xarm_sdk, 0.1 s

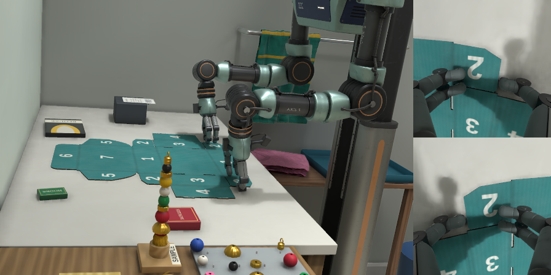R 327 -171 807, -13 24 -96, 6 97 23, 46, tips 0 -32 129, 12 30 131, -12 31 131. L 338 172 807, -14 -23 -96, -1 97 -24, 45, tips 0 32 129, 12 -30 130, -12 -30 130. Base. Camera 758 1385 1270, -25 -93 -27, -97 23 11
right.set_servo_cartesian([327.0, -171.3, 807.3, 166.4, -7.8, 178.2])
right.set_gripper_position(307)
right.move_thumb(0.0, -32.1, 129.4)
right.move_index(11.5, 30.5, 130.6)
right.move_middle(-11.5, 30.6, 130.6)
left.set_servo_cartesian([337.8, 172.1, 806.9, -166.2, -7.7, 178.6])
left.set_gripper_position(306)
left.move_thumb(0.0, 32.1, 128.9)
left.move_index(11.5, -30.4, 130.2)
left.move_middle(-11.5, -30.4, 130.2)
base.move(0.0, 0.0, 0.0)

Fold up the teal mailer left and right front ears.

right.set_servo_cartesian([326.8, -163.3, 808.1, 165.9, -8.0, 178.2])
right.set_gripper_position(316)
right.move_thumb(0.0, -32.3, 130.5)
right.move_index(11.5, 31.1, 130.5)
right.move_middle(-11.5, 31.1, 130.5)
left.set_servo_cartesian([337.0, 164.8, 807.7, -165.8, -7.8, 178.4])
left.set_gripper_position(310)
left.move_thumb(0.0, 32.7, 130.6)
left.move_index(11.5, -30.7, 130.3)
left.move_middle(-11.5, -30.7, 130.3)
base.move(0.1, -0.1, 0.0)
